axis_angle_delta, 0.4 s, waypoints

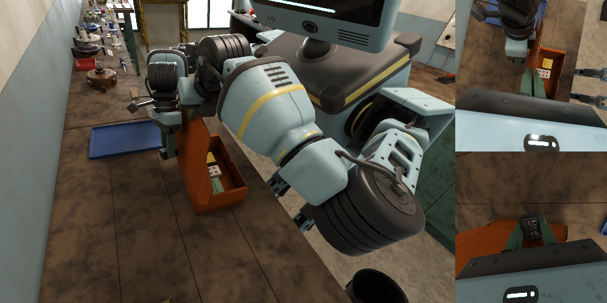R 524 -61 119, 10 31 -95, 14 -95 -29, 33. L 464 1 265, 9 -53 -84, -99 3 -13, 2. Base. Camera 622 481 574, -37 -68 -64, -90 42 7

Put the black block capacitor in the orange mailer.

right position: 0.1 2.5 0.9; rotation: 1.00 0.00 0.08 9.9; gripper: 3.1
left position: 0.3 0.3 -1.6; rotation: 0.05 0.99 0.16 0.9; gripper: 0.0
base: 0.0 0.0 0.0
